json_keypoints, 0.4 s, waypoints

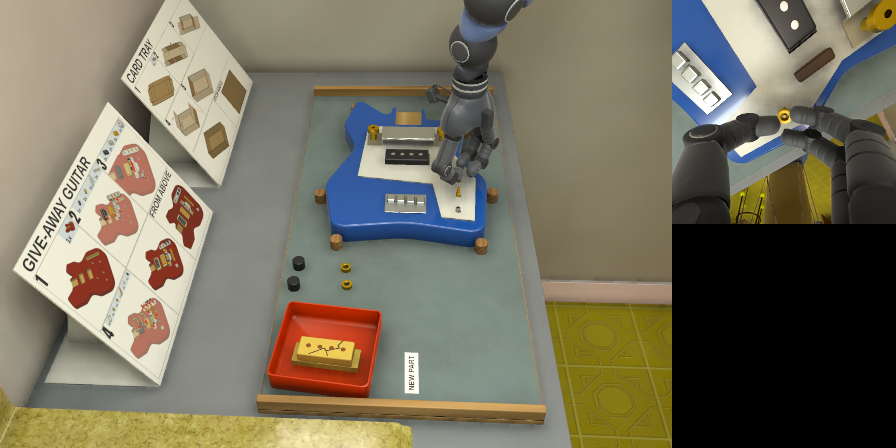R 679 -292 77, -1 0 -100, -42 -91 0, 5, tips 0 -16 159, 15 15 161, -15 8 158. Base. Camera 490 762 911, 29 -68 -67, -93 -35 -5
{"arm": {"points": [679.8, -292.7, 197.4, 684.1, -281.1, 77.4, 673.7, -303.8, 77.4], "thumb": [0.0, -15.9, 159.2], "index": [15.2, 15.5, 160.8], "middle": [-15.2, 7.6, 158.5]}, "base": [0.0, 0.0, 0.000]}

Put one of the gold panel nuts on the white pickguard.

{"arm": {"points": [678.8, -292.6, 192.9, 682.4, -283.0, 72.9, 674.0, -301.2, 72.8], "thumb": [0.0, -11.4, 156.6], "index": [15.2, 8.7, 157.2], "middle": [-15.2, 7.8, 159.0]}}
